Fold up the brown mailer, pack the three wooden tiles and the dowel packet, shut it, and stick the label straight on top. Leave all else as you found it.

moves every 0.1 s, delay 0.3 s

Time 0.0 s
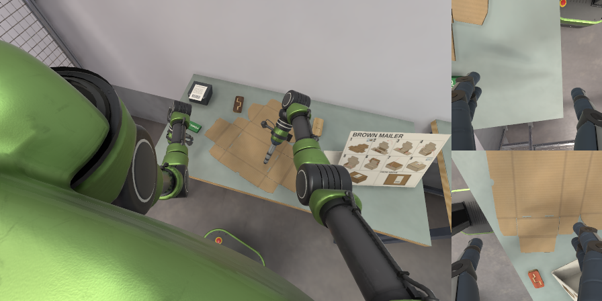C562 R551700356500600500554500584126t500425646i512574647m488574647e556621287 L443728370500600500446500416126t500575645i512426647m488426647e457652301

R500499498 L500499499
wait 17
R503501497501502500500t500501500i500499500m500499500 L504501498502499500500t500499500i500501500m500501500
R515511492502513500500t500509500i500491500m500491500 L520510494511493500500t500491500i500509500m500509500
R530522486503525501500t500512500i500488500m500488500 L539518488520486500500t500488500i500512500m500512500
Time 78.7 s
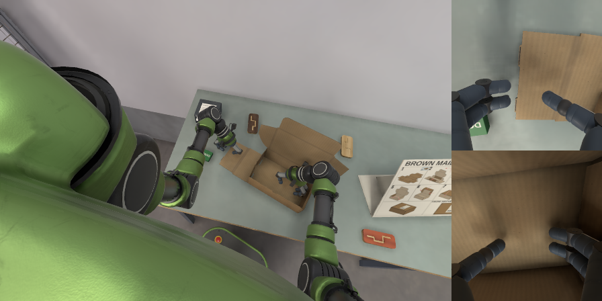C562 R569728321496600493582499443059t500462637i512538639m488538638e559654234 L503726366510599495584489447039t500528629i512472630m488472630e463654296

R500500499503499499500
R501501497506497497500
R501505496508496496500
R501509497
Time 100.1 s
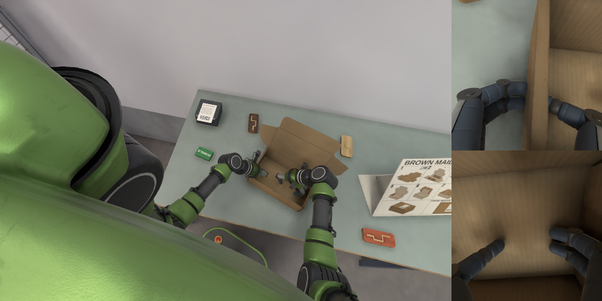C562 R571730323501600501584500446060t500461637i512538638m488538638e559655234 L536729348532583546584498445005t500516627i512493630m488493630e455656268

hold
L503514496501500500500
Rt500498502 L503510497496501503500
L503507497492501505500
L502503498490501506500
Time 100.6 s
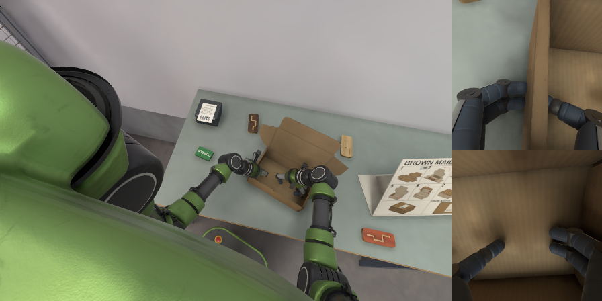C562 R571730323501600501584500446060t500461637i512538638m488538638e559655234 L536730348531583545584498445005t500516627i512493630m488493630e455656268

R501513497 L502501498492500505500
L502501498495500503500
R501512497
Rm500502502
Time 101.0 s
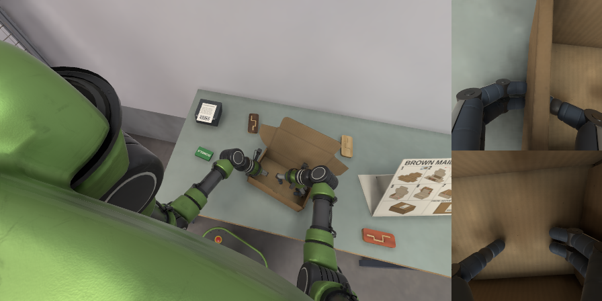C562 R571730322500600501584500446060t500461637i512538638m488538638e559655233 L535730347527589536583497444006t500516627i512493630m488493630e457657270

Li500505498
Lm500506497
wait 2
L505501497504499500500
Rt500498501i500499500m500503502 L508500496509498499500
L508500496511499497500
Rt500498501 L507501496511499496500
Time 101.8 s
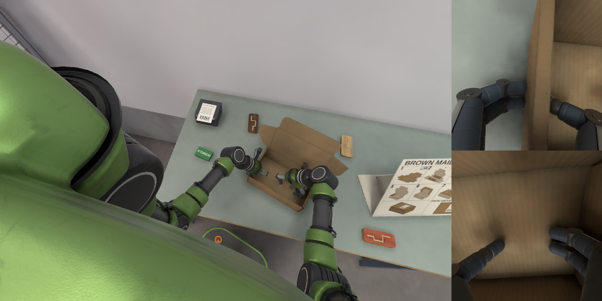C562 R571730322500600501584500446060t500461637i512538638m488538638e559655233 L535730347526590535583497444006t500516627i512493630m488493631e457657271

Rm500501502 L505502497510500495500
Rt500496501 L504503497510500495500i500507496
Rm500500502 Lm500508496
Rt500495501m500499502 Lm500507496
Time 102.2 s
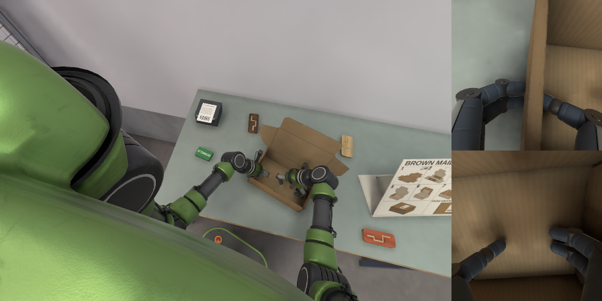C562 R571730322500600501584500446059t500463637i512538638m488540638e559655233 L537729347528586543584500446007t500516627i512492631m488492631e455656268

hold
Rt500495502
Rm500499503
Rt500495502m500498503
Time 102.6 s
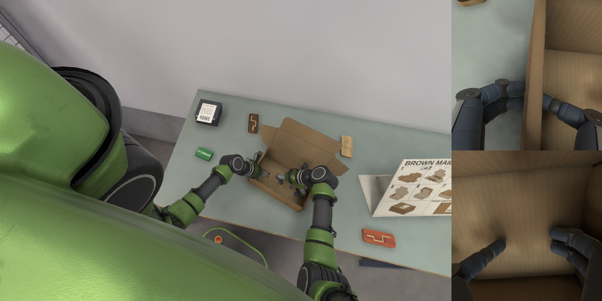C562 R571730322501600501584500446059t500463637i512537638m488540638e559655233 L537729347531582548584500446007t500515627i512492632m488492631e454656267

Rt500494502 L503506495
L504509495
L503512495
L503514495
Rt500494502m500497502 L503516495m500507497
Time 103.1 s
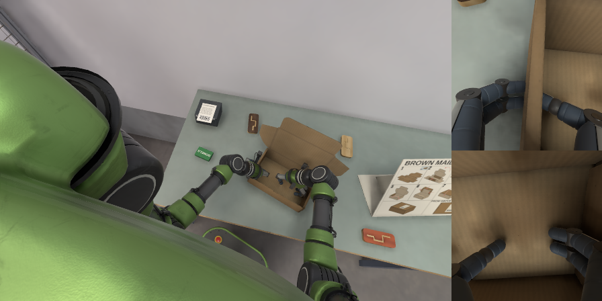C562 R571730322500600501584500446059t500462637i512537638m488539638e559655233 L537729347531582548584500446007t500515627i512492632m488492631e454656267

Ri500501500 L503517495
L503518495i500506497
Rt500494502
hold
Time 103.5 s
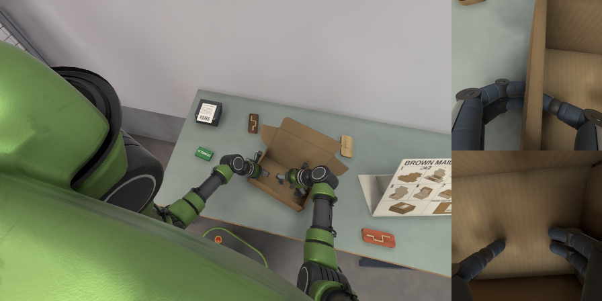C562 R571730322501600501584500446059t500462637i512537638m488539638e559655234 L537729348530583548584501446006t500515627i512492631m488492631e454656268

R499513498m500497502
hold
Rt500493501
hold
L504518495
Rm500497502
hold
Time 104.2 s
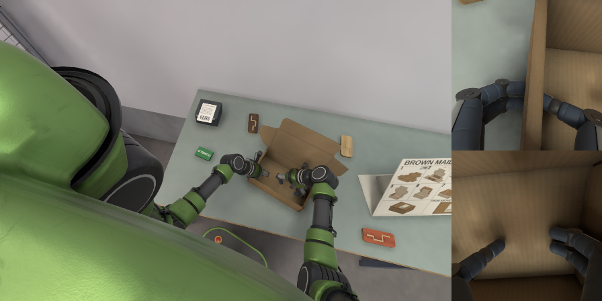C562 R572730323501600501584500446060t500461637i512537638m488538638e559655234 L537729348530583547584501446006t500515627i512492631m488492631e454656269

Rm500496502
Rt500493502
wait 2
Rt500489506i500505505m500500507 L502512496501501498500i500503499m500504499
Rt500488507i500506506m500500508 L500507496498502500500i500501500m500501500
Rt500487507i500506506m500501508 L500502496498501500500t500502500i500499500m500499500
R499512497i500506504m500502506 L500494497499501500500t500503500i500498499m500498499
R501496493t500486503i500506503m500504505 L498478496497501501500t500505500i500497499m500497499
R503475489m500505503 L495460496494500503500t500509501i500489499m500489499
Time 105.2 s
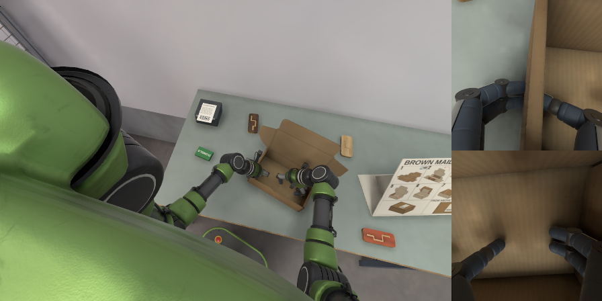C562 R571729323500600501584500446060t500461640i512538641m488538641e559655234 L537730348529584545584500445007t500515627i512491631m488491631e455656269

R505454485t500495501i500502501 L492447495491500506500t500517506i500479498m500479498
R507436485500500500500t500514499i500492499m500496498 L490442494490500507500t500514505i500482500m500482500
R506432484t500529495i500482497m500486496 L489441493489500508500t500507501i500489500m500489500
R506435485t500505497i500498497m500501496 L490444494489500507500t500501498
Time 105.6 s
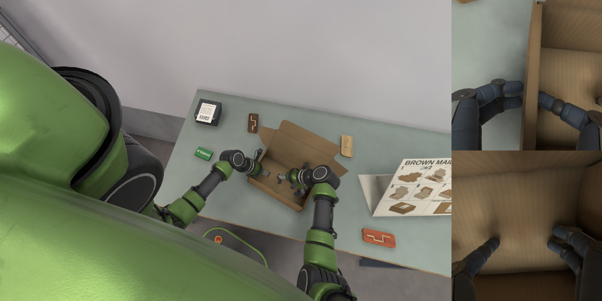C562 R571727320500600500584500446075t500450645i512544645m488539646e557655230 L535724345529587540583498444017t500520627i512486631m488486631e453656266

R505454489t500504499i500498499m500500499 L493460496492500506500
R503475494t500489499i500508499m500509499 L495479498495500504500
R501491497t500494499
hold
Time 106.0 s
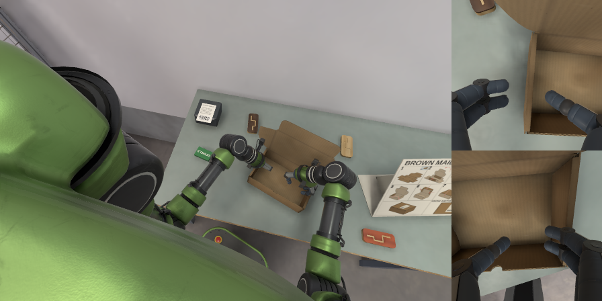C562 R573706316500600501584500446047t500469642i512533643m488532643e556656226 L532705344522593530583498444046t500532630i512469631m488469631e454656267

hold
hold
L500500499
hold
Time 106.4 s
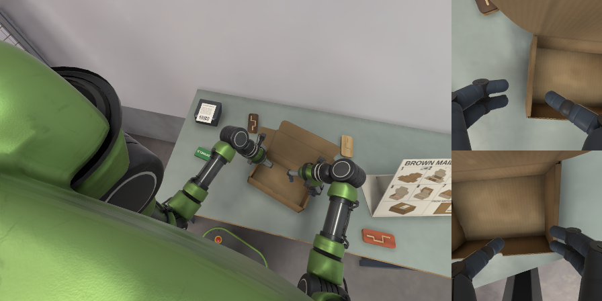C562 R573700314500600500584500446065t500459642i512540643m488540643e556656225 L531700343519595526583499445046t500532630i512469631m488469631e455656268

hold
L500500499
R499500498
hold
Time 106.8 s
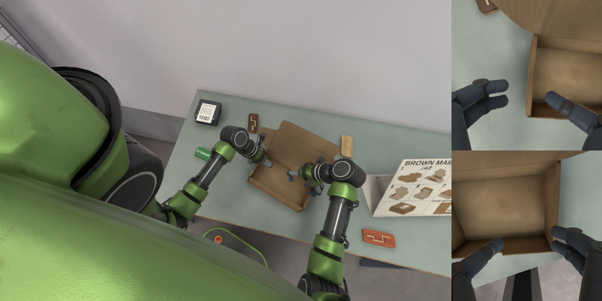C562 R574700314500600500584500446066t500458641i512541642m488541643e556656225 L531700343519595526583499445046t500532630i512469631m488469631e455656269

hold
R500500499
hold
R498491497502501498500 L493498508499499499500
R495474493505503494500 L482493525497497498500
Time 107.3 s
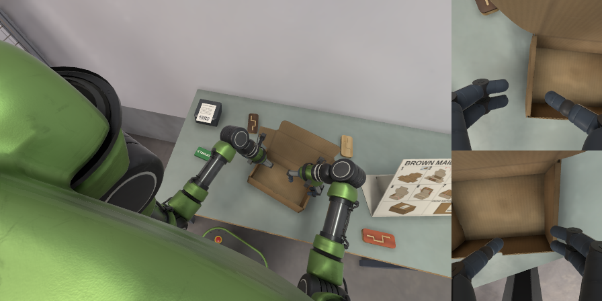C562 R573700314500600500584500446066t500458641i512541642m488541643e556656225 L531700343519595526583499445046t500532630i512469631m488469631e455656269

R492458492509505489500 L472490542494495498500
R491448495512507486500 L466488551493494498500
R493454498511506487500 L464490556492493499500
R495470499507504491500 L465492558492492500500
L471495561491490502500
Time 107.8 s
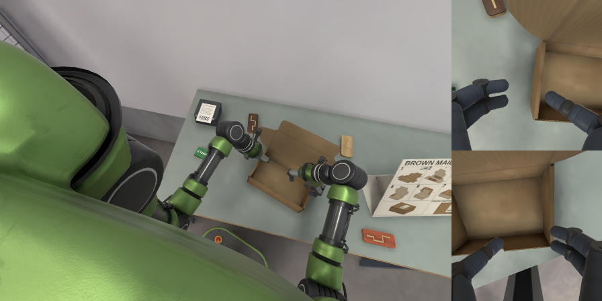C562 R572694313506600504583498444066t500458641i512541642m488541643e554656221 L527698349520595524585496447046t500532630i512469631m488469631e457657271

L479497563489488503500
L494497563488486505500
R500500499 L511496561488485506500
L528495557490485508500
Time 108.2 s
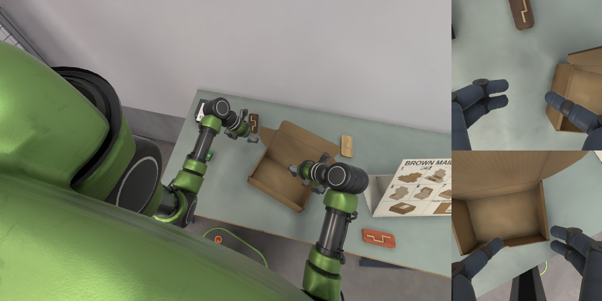C562 R571682313518598513579494439066t500458641i512541642m488541643e553657217 L516696368519597516589490455046t500532630i512469631m488469631e463656286

L540493551492486508500
L546492547495487509500
L550490545497488509500
L543491536499490508500
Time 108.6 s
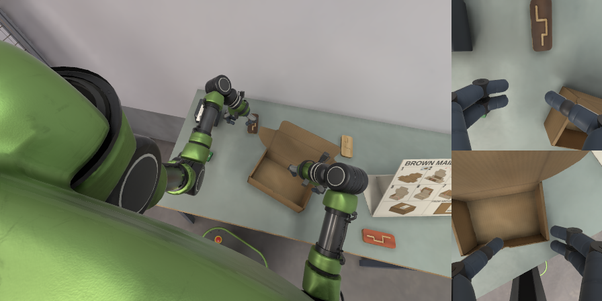C562 R571682312518597513579493439066t500458641i512541642m488541643e552657216 L517695388511599505595491471046t500532630i512469631m488469631e469649308

L528493522
hold
L503498501501499501500
L500499499
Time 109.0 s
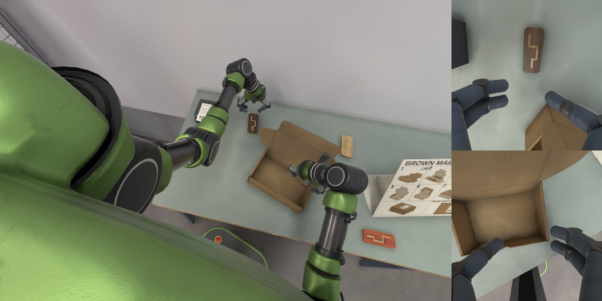C562 R571682312518597513579493439066t500458641i512541642m488541643e552657216 L533693404500600499599500486046t500532630i512469631m488469631e482635328

hold
hold
hold
hold
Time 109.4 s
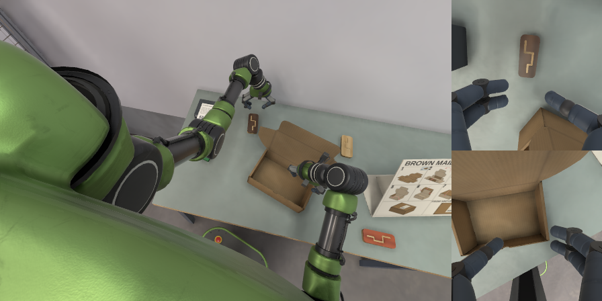C562 R571682312518597513579494439066t500458641i512541642m488541643e552657216 L535692405498600500599502487046t500532630i512469631m488469631e483634328

R500502499 L499501499
R500508499e501508502 L499507499e500508501
R500517499e501518502 L499517499e500517501
R500526499e500526501 L500527499e501525501
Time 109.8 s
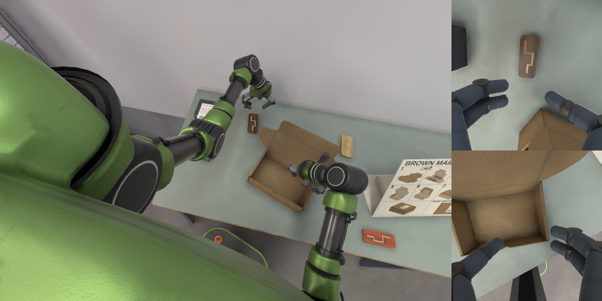C562 R571682312518598513579494439066t500458641i512541642m488541643e552657216 L535692405498600500599502487046t500532630i512469631m488469631e483634328

R500532499e500528500 L500532499e501527501
R500532499e500528500 L500531499e501527501
R499530499e500528500 L500529499e500527501
R499525499e501528502 L500524499e500527501
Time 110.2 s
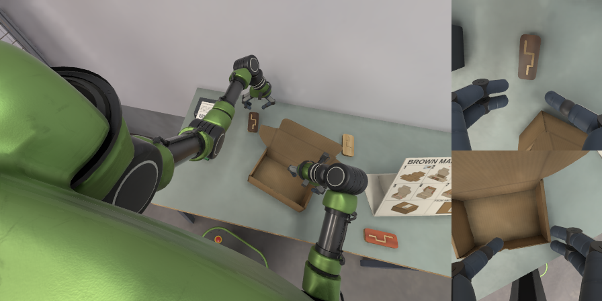C562 R571682312518597513579494439066t500458641i512541642m488541643e552658216 L535693406498600500599502487046t500532630i512469631m488469631e483636329

R499517499e501524504 L500517498e500523501
R500508499
hold
hold
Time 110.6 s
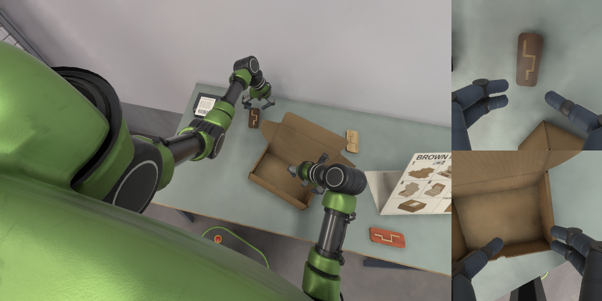C562 R571683312518598513579494439066t500458641i512541642m488541643e552657216 L535694405498600500599502487046t500532630i512469631m488469631e483634328

hold
hold
Lt500507506i500494506m500494506
Lt500521514i500480514m500480514
Lt500534516i500471516m500471516
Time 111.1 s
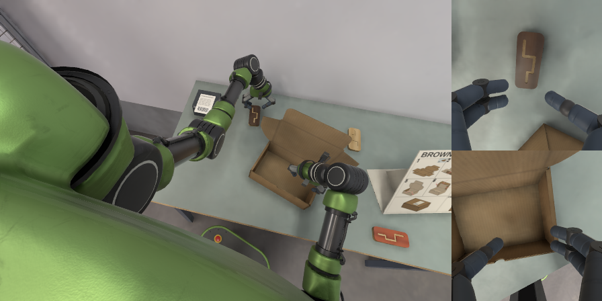C562 R571682312518597513579494439066t500458641i512541642m488541643e552657216 L535692405498600500599502487046t500532630i512469631m488469631e483635328

Lt500534510i500469510m500469510
hold
Lt500510499i500487499m500487499
hold
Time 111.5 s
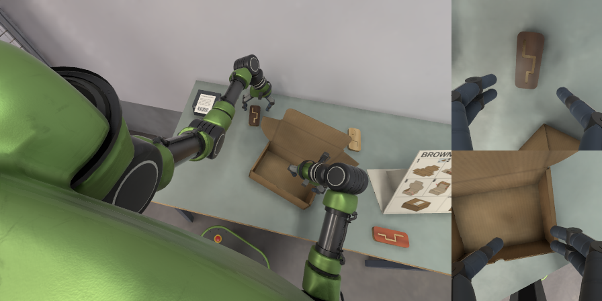C562 R571682312518597513579494439066t500458641i512541642m488541643e552657216 L535692405498600500599502487098t500559645i512444646m488444646e483634328

hold
R498497476 L499499500t500496500i500505500m500505500
R496495453 Lt500488500i500512500m500512500
R495493434 L499498499t500488500i500512500m500512500
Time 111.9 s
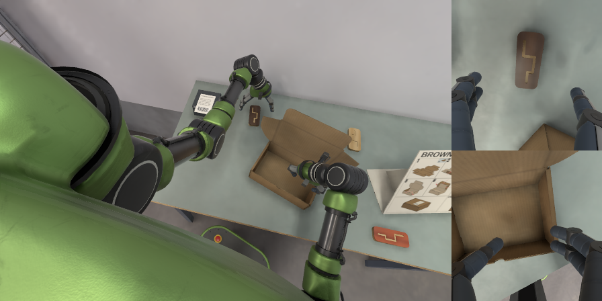C562 R571682312518597513579494439066t500458641i512541642m488541643e552657216 L535692405498600500599502487126t500574646i512427647m488427647e483634328

R494492431 Lt500489500i500511500m500511500
R495493449 L500498498t500489500i500511500m500511500
R497496472 Lt500489500i500511500m500512500
Lt500496500i500499500m500500499
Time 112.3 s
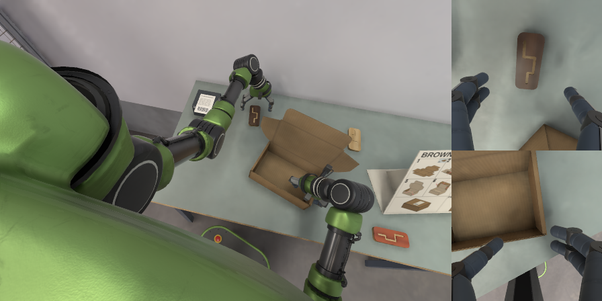C562 R570680295518597514579494439066t500458641i512541642m488541643e547656201 L535692405498600500599502487104t500562646i512440647m488440647e483634328

Lt500492500i500506500m500507500
Lt500498500i500503500m500503500
Lt500497499
Lt500495500i500504500m500505500
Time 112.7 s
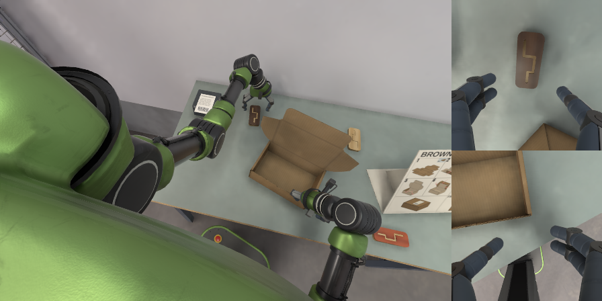C562 R569679289518597513579494439066t500458641i512541642m488541643e544654195 L535692406498600500599502487089t500553646i512447647m488448646e483634329

Lt500482499i500513500m500514500
R500499498 L499498498t500501500i500501500m500499500
Lt500505500m500496500
hold
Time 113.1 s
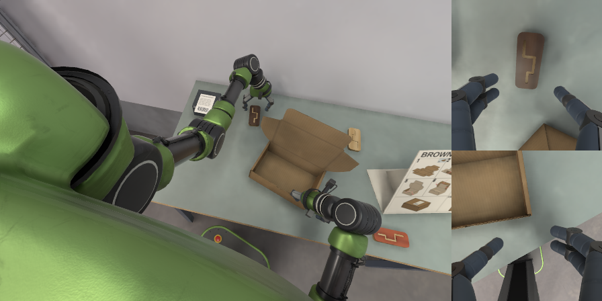C562 R569679289518597513579494439066t500458641i512541642m488541643e544654195 L535692406498600500599502487077t500547646i512452647m488454647e483634329

hold
hold
L499499499
hold
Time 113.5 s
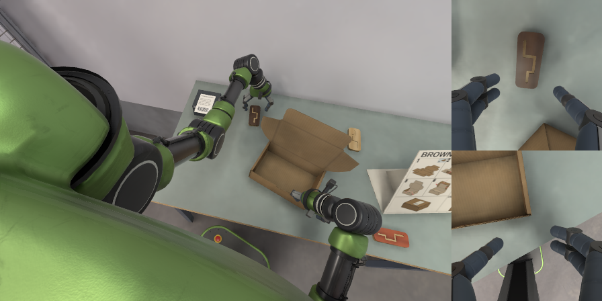C562 R569679288518597513579494439066t500458641i512541642m488541643e544654195 L535692405498600500599502487079t500549646i512453647m488452647e483634328

L499506499
L500521499
L500536499
L500545499
L500543499501500500500
L500536499
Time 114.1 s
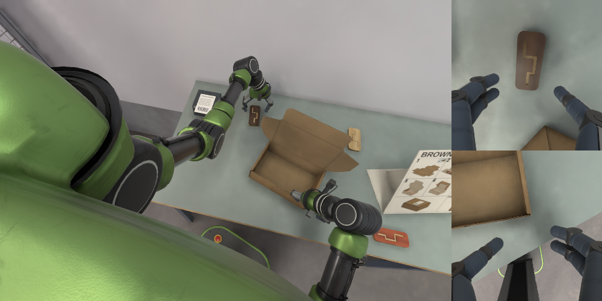C562 R569679288518597513579494439066t500458641i512541642m488541643e544654195 L535695405498600500599502487079t500549646i512453647m488452647e483634329

L500525499
L499514498
hold
hold
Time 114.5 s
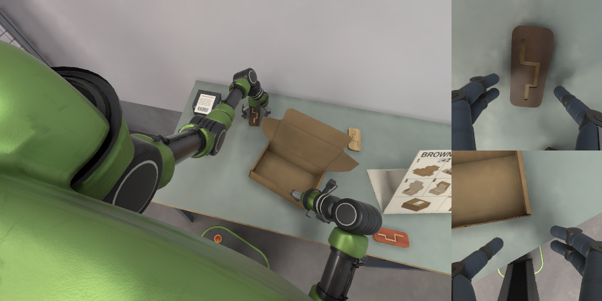C562 R569679288518597513579494439066t500458641i512541642m488541643e544654195 L535710405498600500599502487079t500549646i512453647m488452647e484632331

hold
Lt500497500i500503500m500503500
R500500499 Lt500489500i500511500m500512500
Lt500488500i500511500
Lt500488500i500512500m500512500
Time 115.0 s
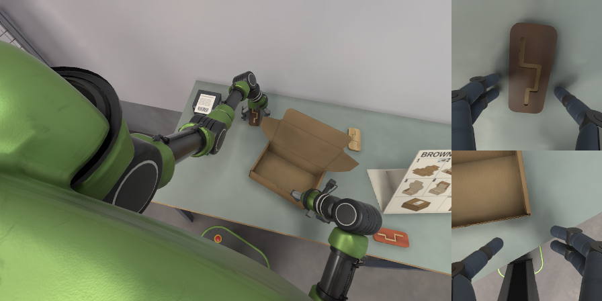C562 R569679288518597513579494439066t500458641i512541642m488541643e544654195 L535711406499600501599502487079t500549646i512453647m488452647e484632331

Lt500488500i500511500m500510500
Lt500495500i500505500m500505500
Lt500495500i500505500m500505500
Lt500489497i500508498m500508498
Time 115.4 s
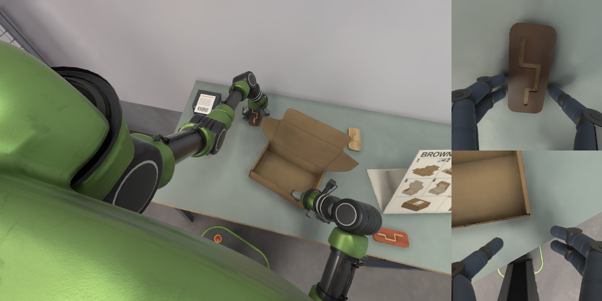C562 R569679288518597513579494439066t500458641i512541642m488541643e544654195 L535711406499600501599501487059t500540646i512463647m488463647e484632331

Lt500476493i500518495m500517495
Lt500466487i500526491m500526492
L499499499t500467488i500526492
L499490499t500467488i500527491m500527492
L500479499
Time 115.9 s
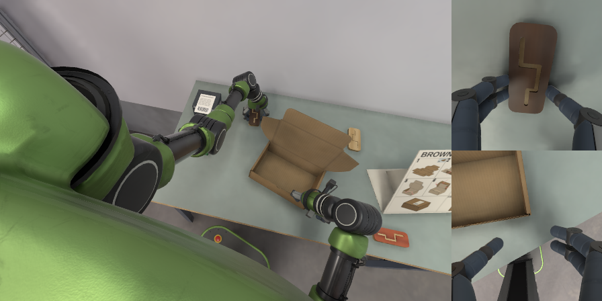C562 R569679288518597513579494439066t500458641i512541642m488541643e544654195 L535711405499600501599501487048t500534645i512469647m488469646e484632331

L500463500
L500454499
L500460499
hold
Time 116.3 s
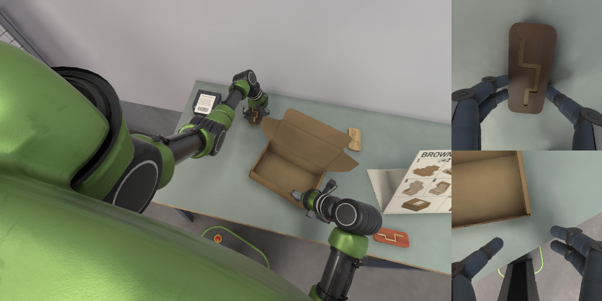C562 R569679288518597513579494439066t500458641i512541642m488541643e544654195 L535708405498600501599502487047t500533644i512469646m488469646e484633330

hold
hold
hold
hold
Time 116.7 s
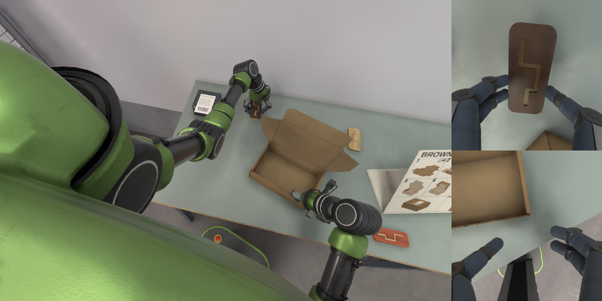C562 R569679288518597513579494439066t500458641i512541642m488541643e544654195 L535697405498600501599502487047t500533644i512469646m488469646e483635328

hold
hold
L500499500
hold
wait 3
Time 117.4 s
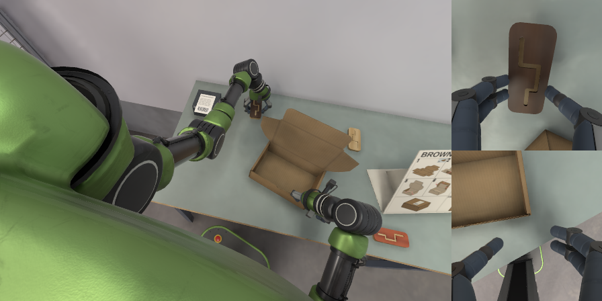C562 R569679288518597513579494439066t500458641i512541642m488541643e544654195 L535697406498600501599502487047t500533644i512469646m488469646e483635328

L481496484499501498500
L464494470497503497500
L450494455496505497500
L449493449497506497500
L453492442498507498500
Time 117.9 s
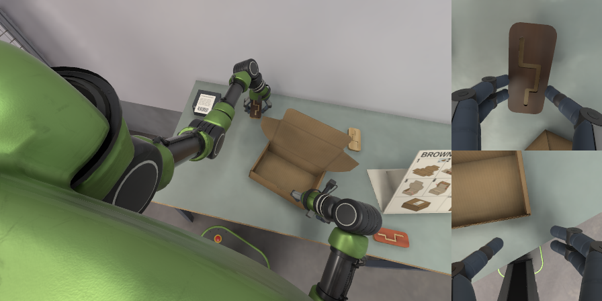C562 R569679288518597513579494439066t500458641i512541642m488541643e544654195 L534696405499600501599502487047t500533644i512469646m488469646e482635328

L459491438498508498500
L470489434499509499500
L480487431500510500500
L494484429501511501500
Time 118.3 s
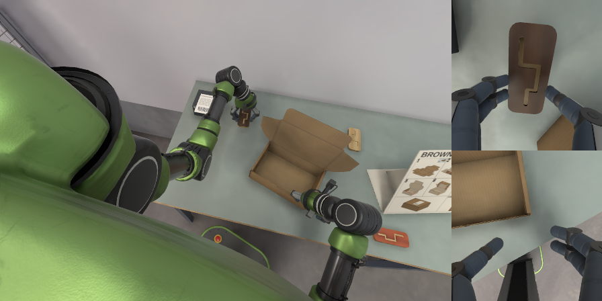C562 R569679288518597513579494439066t500458641i512541642m488541643e544654195 L518695390502600498598497481047t500533644i512469646m488469646e472647313

L505481428501511502500
L518480431501511502500
L528480435501511502500
L538482439501510502500
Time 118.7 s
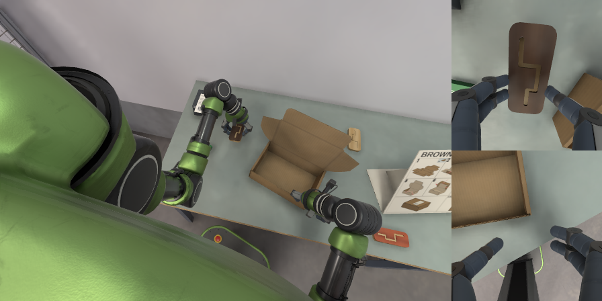C562 R569679288518597513579494439066t500458641i512541642m488541643e544654195 L510691369503600498596497471047t500533644i512469646m488469646e465654295

L546484444500510501500
L553488450500509500500
L558492455500508500500
L562497460500508500500
